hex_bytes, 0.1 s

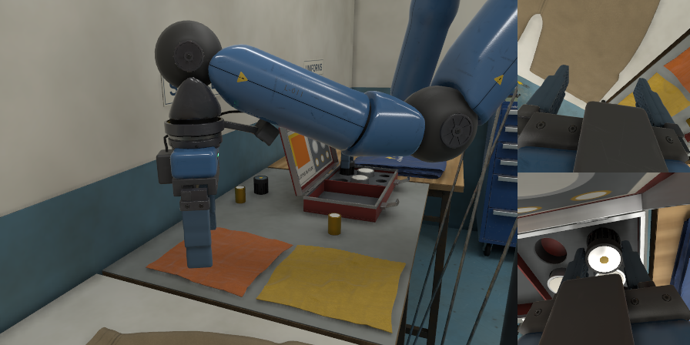R 306 384 1400, 0 100 0, 44 0 90, 49. L -78 224 474, 0 100 0, -6 0 100, 94. Base. Camera 457, -1 28 96, 100 3 0

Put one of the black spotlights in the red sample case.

8007FF81B8008008008B5800800800800800800000800800800
